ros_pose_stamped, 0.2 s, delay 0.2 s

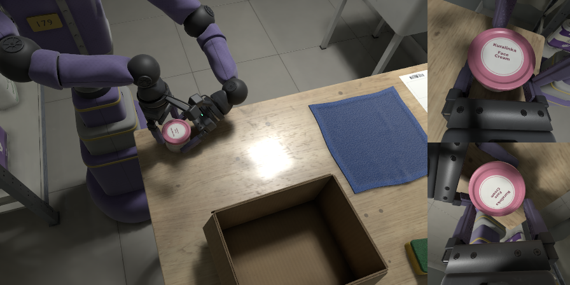R 327 186 58, 11 14 -98, 78 -63 0, 68. L 342 207 20, 24 -87 -42, -96 -26 0, 62. Camera 775 156 707, -49 16 -85, 29 96 2
right_pose: {position: {x: 0.3273, y: 0.1865, z: 0.0578}, orientation: {x: -0.900, y: -0.427, z: -0.079, w: 0.038}}
right_gripper: {position: 0.0680}
left_pose: {position: {x: 0.3416, y: 0.2072, z: 0.0204}, orientation: {x: 0.670, y: -0.512, z: 0.426, w: 0.326}}
left_gripper: {position: 0.0622}

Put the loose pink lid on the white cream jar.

right_pose: {position: {x: 0.3248, y: 0.1826, z: 0.0692}, orientation: {x: -0.900, y: -0.427, z: -0.079, w: 0.038}}
left_pose: {position: {x: 0.3417, y: 0.2072, z: 0.0201}, orientation: {x: 0.671, y: -0.512, z: 0.426, w: 0.326}}
left_gripper: {position: 0.0583}
